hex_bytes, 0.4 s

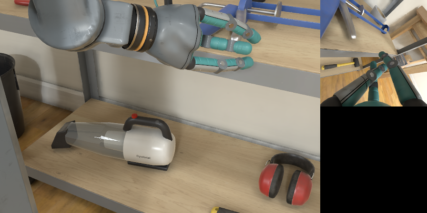R 110 241 537, 88 34 34, 43 -27 -86, 32, tips 0 29 134, 17 14 156, -18 10 156. Camera 842, -1 54 84, 100 3 0

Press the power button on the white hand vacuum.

800800800800800800F098006D588C8187DC5EF806807603
